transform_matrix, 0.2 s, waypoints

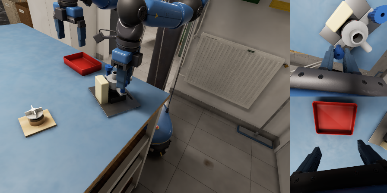R 534 -226 150, 0 0 -100, 0 100 0, 94. L 615 66 110, 0 0 -100, -100 -4 0, 26. Base. Camera 1025 274 418, -76 -23 -61, -41 90 17
right matrix: -1.000 0.000 0.000 0.534 0.000 1.000 0.000 -0.226 0.000 0.000 -1.000 0.150; gripper: 0.094
left matrix: 0.039 -0.999 -0.001 0.615 -0.999 -0.039 -0.003 0.066 0.003 0.001 -1.000 0.110; gripper: 0.026
base: 0.000 0.000 0.000

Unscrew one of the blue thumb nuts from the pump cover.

left matrix: 0.518 -0.855 -0.005 0.615 -0.855 -0.518 0.004 0.066 -0.006 0.002 -1.000 0.112; gripper: 0.016
